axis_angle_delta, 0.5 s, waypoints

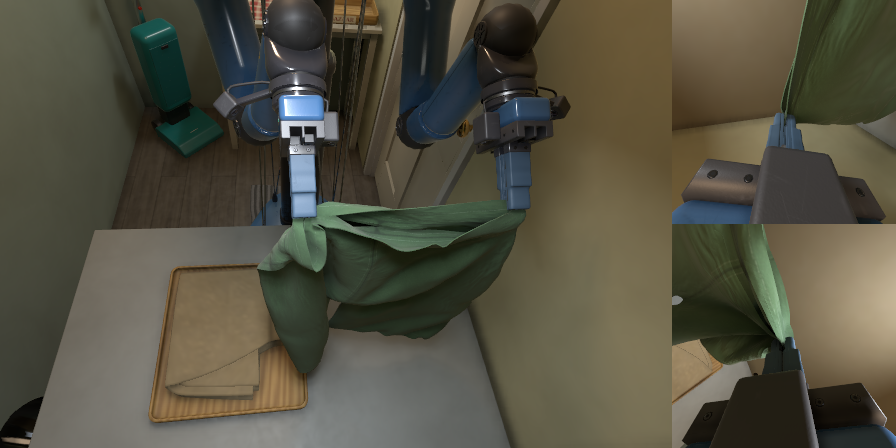R 628 -70 571, 85 1 -53, 53 1 85, 5. L 629 210 572, 85 0 -53, -53 -1 -85, 3. Base. Camera 898 -102 937, -55 15 -82, 12 99 10

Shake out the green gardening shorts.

right position: 0.0 -0.1 0.0; rotation: 0.15 0.29 -0.94 0.2; gripper: 0.0
left position: 0.0 0.0 0.0; rotation: 0.84 0.36 0.41 0.2; gripper: 0.1
base: -0.2 0.0 0.0
